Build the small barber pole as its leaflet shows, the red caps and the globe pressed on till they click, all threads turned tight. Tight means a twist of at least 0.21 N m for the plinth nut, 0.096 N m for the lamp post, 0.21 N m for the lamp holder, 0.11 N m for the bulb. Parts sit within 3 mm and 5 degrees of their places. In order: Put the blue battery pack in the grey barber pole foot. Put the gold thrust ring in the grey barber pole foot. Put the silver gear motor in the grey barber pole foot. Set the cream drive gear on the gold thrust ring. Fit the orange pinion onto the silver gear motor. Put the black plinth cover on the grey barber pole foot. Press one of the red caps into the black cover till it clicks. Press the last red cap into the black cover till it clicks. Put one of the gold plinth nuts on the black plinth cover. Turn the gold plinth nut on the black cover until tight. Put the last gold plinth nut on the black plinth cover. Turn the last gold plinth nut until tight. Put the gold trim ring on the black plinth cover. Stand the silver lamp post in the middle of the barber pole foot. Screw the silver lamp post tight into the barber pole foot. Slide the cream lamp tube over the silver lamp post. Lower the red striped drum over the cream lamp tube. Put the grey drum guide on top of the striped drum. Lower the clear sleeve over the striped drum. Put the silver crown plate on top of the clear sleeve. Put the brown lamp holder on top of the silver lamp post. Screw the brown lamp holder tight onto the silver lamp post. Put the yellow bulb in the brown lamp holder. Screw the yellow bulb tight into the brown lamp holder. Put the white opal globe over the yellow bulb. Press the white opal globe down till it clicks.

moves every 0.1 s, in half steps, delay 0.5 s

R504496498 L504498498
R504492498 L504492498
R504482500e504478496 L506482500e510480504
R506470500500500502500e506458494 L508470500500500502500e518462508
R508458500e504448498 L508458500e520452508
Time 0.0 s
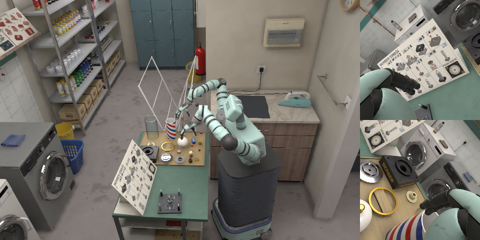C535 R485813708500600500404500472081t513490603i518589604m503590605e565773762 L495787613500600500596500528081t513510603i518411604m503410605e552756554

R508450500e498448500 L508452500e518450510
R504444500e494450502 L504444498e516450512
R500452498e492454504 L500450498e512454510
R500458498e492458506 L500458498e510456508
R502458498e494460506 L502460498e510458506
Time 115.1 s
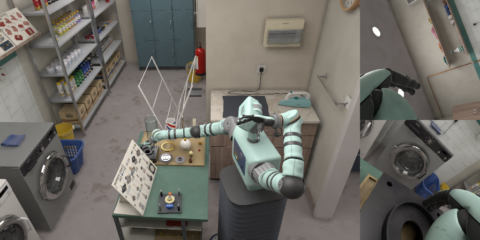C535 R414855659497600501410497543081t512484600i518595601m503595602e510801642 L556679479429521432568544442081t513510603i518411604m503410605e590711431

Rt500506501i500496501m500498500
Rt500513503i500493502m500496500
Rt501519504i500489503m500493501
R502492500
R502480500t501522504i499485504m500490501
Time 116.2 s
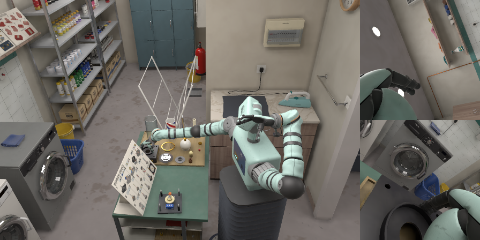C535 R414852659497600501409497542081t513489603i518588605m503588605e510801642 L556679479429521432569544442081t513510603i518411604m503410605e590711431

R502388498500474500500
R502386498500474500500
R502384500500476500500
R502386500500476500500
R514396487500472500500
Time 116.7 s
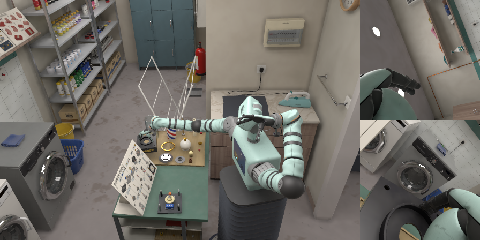C535 R414827659496600501403496524081t512488603i518587605m503587605e512795650 L556679479429521432568544442081t513510603i518411604m503410605e590710431

R530412467498468500500
R546444447498468500500
R561486430500472500500e535528529
R569514422500474498500e544538532
R569526420498474498500
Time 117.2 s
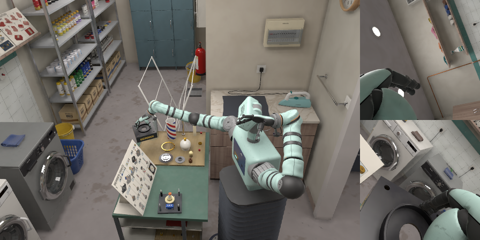C535 R414797659496600500400496500081t512488603i518587605m503587605e507781652 L556679479429521432569544442081t513510603i518411604m503410605e590710431

R568528418498474498500i499490502
R568528418498474498500
R564528417498474498500
R561530413497474497500
R556532410499474496500e510534492
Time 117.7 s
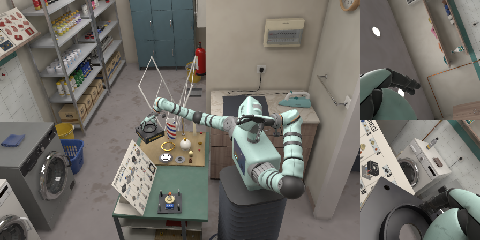C535 R429791642496600500404496473081t512488603i518587605m503587605e514783658 L556679479429521432569544442081t513510603i518411604m503410605e590711431

R550534407500474498500
R543534405498474498500
R541536403498474498500
R535536405498474498500e486538464
R528538402498474498500e482540453
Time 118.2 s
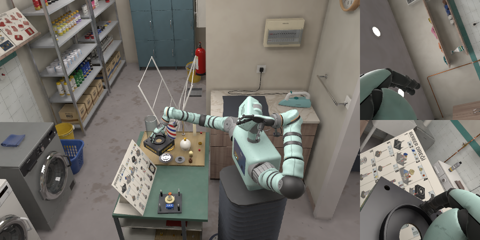C535 R445800619496600499413496450081t512488603i518587605m503587605e522792662 L556679479429521432569544442081t513510603i518411604m503410605e590710431

R522538401500474500500e478536447
R518536402500476500500e478534443
R513538401498476500500t501525504i499491502m501492500
R511538401498474500500
R510538404498476500500
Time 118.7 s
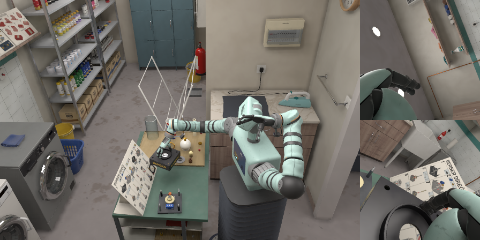C535 R456811594497600498428496431081t512488603i518587605m503587605e521801655 L556679479429521432569544442081t513510603i518411604m503410605e590711431

R510538404498476500500e484526428
R508536406500476500500e486522427
R508534414500478500500e488516433
R508530435498484500500
R507524466498492502500
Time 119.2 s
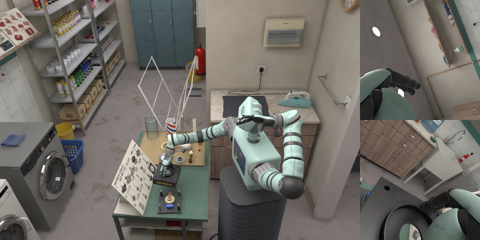C535 R459822567498600497447497415081t512489603i518587605m503588605e515810639 L556679478429521432569544442081t513510603i518411604m503410605e590711431

R504514489
R502506502
hold
hold
hold
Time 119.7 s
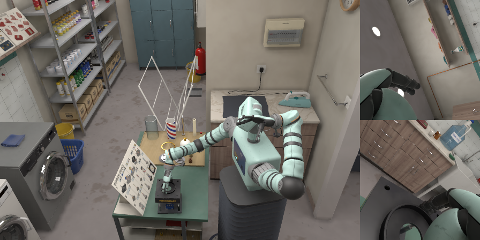C535 R461833545499600497464497407081t513489603i518587605m503588605e511815621 L556679478429521432569544442081t513510603i518411604m503410605e590711431

hold
Rt500525504i499492502m502491501
hold
hold
R501496504497498497500
R501498504496498493500
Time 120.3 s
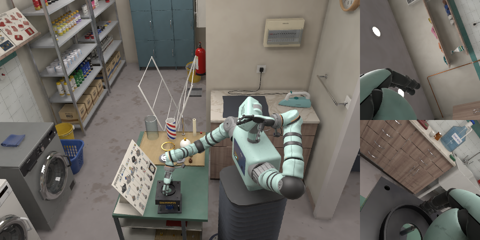C535 R461835544498600497464496407081t513489603i518587605m503588605e512816620 L556679478429521432569544442081t513510603i518411604m503410605e590711431

R500500502496500493500
R500506502496500493500
R502528502
R502550502
R502546502
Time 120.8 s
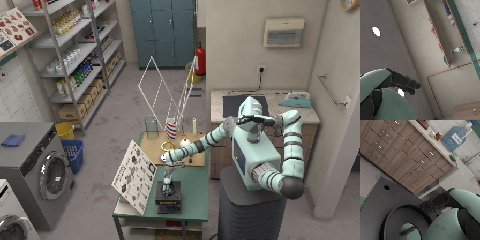C535 R461835544500600496464496407081t512489603i518587605m504588605e512816620 L556679478429521432568544442081t513510603i518411604m503410605e590711431

R500530502
R502514502
R502502502
hold
hold
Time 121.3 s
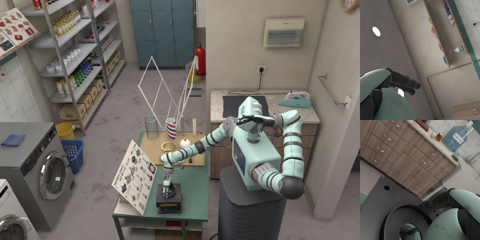C535 R461842544505600494464496407081t512489603i518587605m504588605e514818620 L556679478429521432569544442081t513510603i518411604m503410605e590711431

R502496502
R502500500
R502502500498500502500
R502504502
R502506502
R502506502
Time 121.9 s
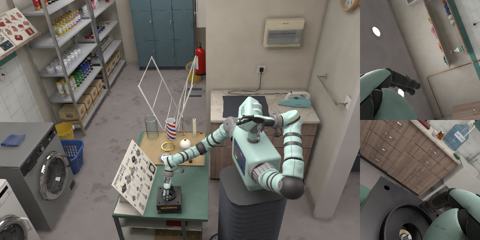C535 R461847544505600494464496407081t512489603i518587605m504588605e516820619 L556679478429521432569544442081t513510603i518411604m503410605e590711431

R502506502
R502506502t502525504i499492502m500490501
R500506502
R500506502
R502504502
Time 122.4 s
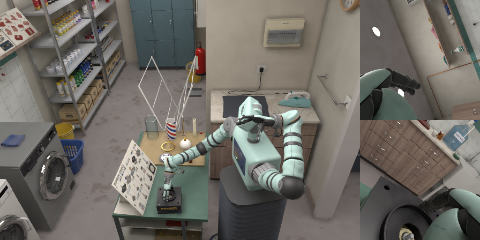C535 R461848544504600493464495407081t512489603i518588605m504588605e516821619 L556679478429521432569544442081t513510603i518411604m503410605e590711431

R502504500
R502506500
R502504502
R502502502500502500500t500525504
hold
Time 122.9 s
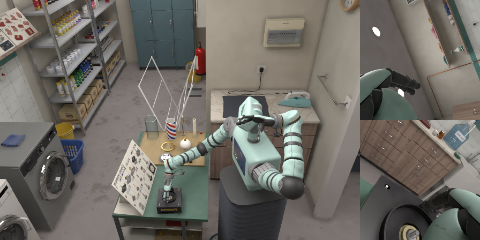C535 R461851544504600493464495407081t513489603i518588605m504588605e517822619 L556679478429521432569544442081t513510603i518411604m503410605e590711431

R500496502500500500500
R500496502
hold
hold
hold
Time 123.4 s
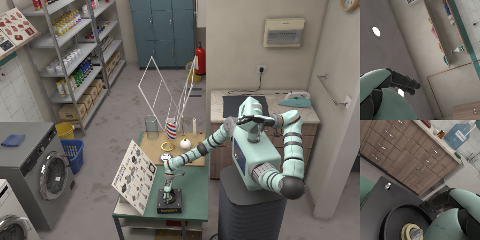C535 R461853544504600493464495407081t513489603i518588605m503588605e518822618 L556679478429521432568544442081t513510603i518411604m503410605e590711431

hold
Rt500522504i499494502m501492501
Rt500509503i500498501m500497501
Rt500499500i500501500m500501500
Rm500501500
Rt500498499i500501499m500501499
Rt500498499i500502499m500502499
Rt500496497i500505497m500505497
Rt500495497i500509495m500506497
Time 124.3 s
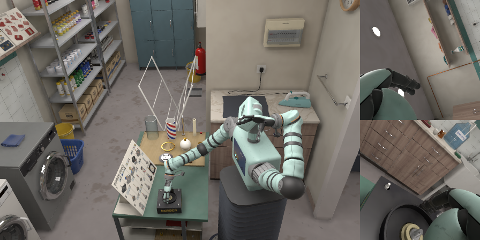C535 R461853544504600493464495407081t513488603i518589604m503589606e518822618 L556679478429521432568544442081t513510603i518411604m503410605e590711431

Rt500497498i500511493m500505497
Ri500507496
Ri500502498
hold
hold
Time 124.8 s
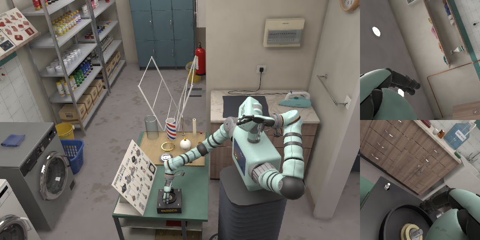C535 R461853544504600493464495407081t513485601i518590604m503593604e518822618 L556679478429521432568544442081t513510603i518411604m503410605e590711431

hold
hold
R502492502i500499500
R502484502
R500472502
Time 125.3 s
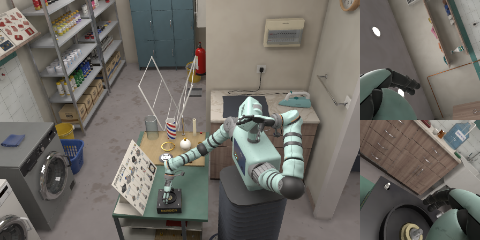C535 R461853544504600493464495407081t513483600i518597600m503596601e518822618 L556679478429521432568544442081t513510603i518411604m503410605e590711431

R500462502
R502464502
R502474502
R502484500
hold
hold
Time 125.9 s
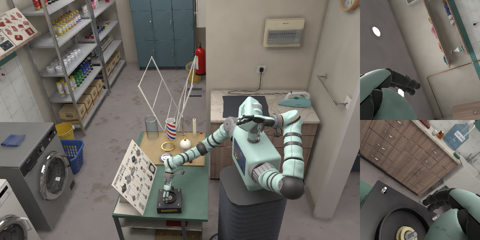C535 R461849544504600493464495407081t513483600i518596600m503596601e517821619 L556679478429521432568544442081t513510603i518411604m503410605e590711431

hold
Ri500500501
Rt500502501i501498502m501499501
Rt500504503i501495504m501496503
Rt500506503i502493503m502494503
Rt500506503i501495503m501494503
hold
